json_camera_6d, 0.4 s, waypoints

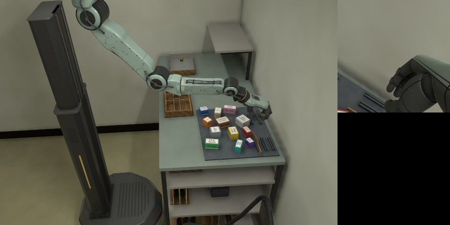R 457 24 1540, 22 76 61, 98 -18 -12, 16, tips 19 39 149, 31 73 150, 8 74 150, -14 49 80. Base. Camera 1178, -5 -79 -61
{"arm": {"position": [0.457, 0.024, 1.540], "rotation": [-0.015, -0.619, 0.785, 0.976, -0.179, -0.123], "gripper": 0.016, "thumb": [0.019, 0.039, 0.149], "index": [0.031, 0.073, 0.150], "middle": [0.008, 0.074, 0.150], "ring": [-0.014, 0.049, 0.080]}, "base": [0.000, 0.000, 0.000]}

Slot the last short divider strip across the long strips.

{"arm": {"position": [0.468, 0.106, 1.595], "rotation": [-0.037, -0.609, 0.792, 0.974, -0.201, -0.109], "gripper": 0.016, "thumb": [0.019, 0.038, 0.149], "index": [0.031, 0.073, 0.150], "middle": [0.008, 0.073, 0.150], "ring": [-0.014, 0.049, 0.080]}, "base": [0.000, 0.000, 0.000]}
